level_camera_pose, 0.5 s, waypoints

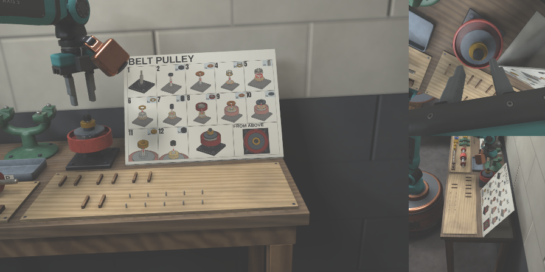R -327 246 946, 0 100 0, 71 0 70, 40. Camera 418, -2 36 93, 100 5 0
R418562487500600500571500570040

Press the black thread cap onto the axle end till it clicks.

R419547476
